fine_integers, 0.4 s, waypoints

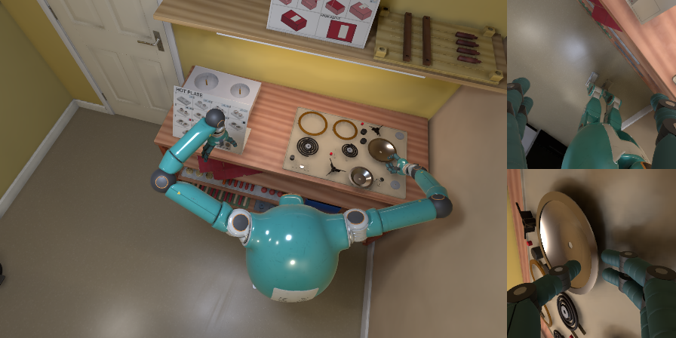R 479 -596 914, 68 14 -72, -71 -16 -69, 22, tips 0 -20 146, 12 19 147, -12 19 147. L 358 320 1197, 0 0 -100, 47 -88 0, 126, tips 0 75 145, 12 -74 147, -12 -74 147. Base. Camera -312 209 2313, 46 -3 -89, 0 -100 3
47879,-59622,91387,-19330,15547,-6328,2224,0,-2034,14556,1152,1868,14665,-1151,1932,14684,35802,32006,119744,30448,7681,-40,12610,0,7514,14545,1151,-7403,14656,-1151,-7404,14655,0,0,0

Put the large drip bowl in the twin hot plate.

49456,-59285,90867,-19336,15545,-6348,2216,0,-2031,14561,1152,1858,14633,-1151,1858,14633,35788,32026,119754,30446,7681,-37,12610,0,7514,14544,1152,-7403,14656,-1152,-7404,14655,-8,-3,0
